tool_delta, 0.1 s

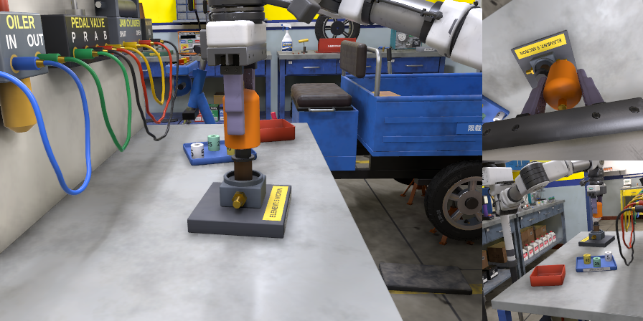R -2 117 557, 1 100 -1, -25 0 -97, 46. Camera 266, -1 29 96, 100 2 0

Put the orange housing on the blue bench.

R513551518499500553486
